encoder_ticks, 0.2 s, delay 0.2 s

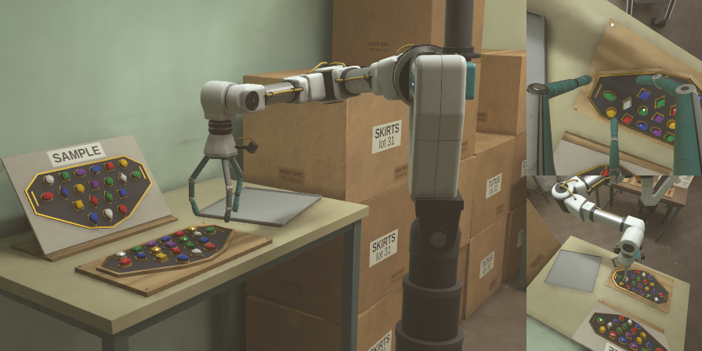R joints 75 59 -82 121 80 -89 3, 504 -254 77, 1 0 -100, 53 85 1, 96, tips 0 -52 200, 44 26 199, -53 31 200. Torso joints 387. Base. Camera 157 1377 569, 14 -96 -23, -99 -15 0
2907,2720,1113,3426,2954,1034,2086,96,0,-52,200,44,26,199,-53,31,200,387,0,0,2048

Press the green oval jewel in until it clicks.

2983,2687,1144,3498,3043,962,2189,142,0,-79,200,69,40,199,-69,40,200,386,0,0,2048
